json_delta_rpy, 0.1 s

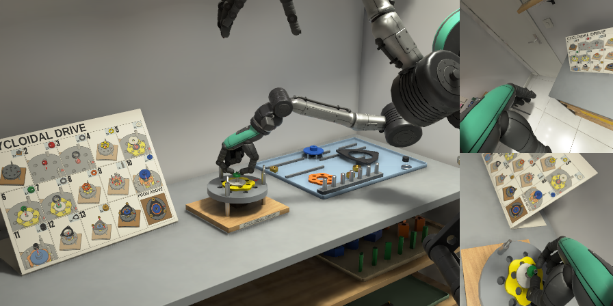R 561 -323 902, 1 0 -100, 98 -20 1, 6, tips 17 32 107, 18 60 108, 6 45 62, -10 43 56, -22 42 51. L 540 188 1365, 0 1 -100, -100 0 0, 96, tips 15 12 123, 21 -106 124, 4 -106 125, -13 -107 122, -28 -104 102. Base. Camera 624 1385 1572, -3 -94 -34, -100 3 0

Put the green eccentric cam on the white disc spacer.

{"right": {"position": {"x": 0.3, "y": 0.5, "z": -2.2}, "grip": 0.00}}
